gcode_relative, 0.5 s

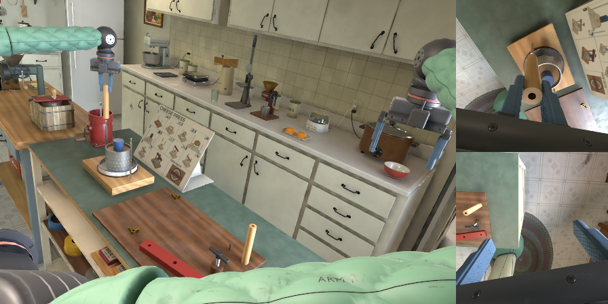R 740 -572 515, 0 0 -100, 0 -100 0, 110. L 898 553 375, -1 0 -100, 56 -83 0, 23. Base. Camera -30 -499 749, 83 39 -41, 48 -87 15

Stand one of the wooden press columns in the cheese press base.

T2 G91 G1 X0.2 Y0.3 Z-11.8 A-0.2 B-0.6 C-0.5 S0.0
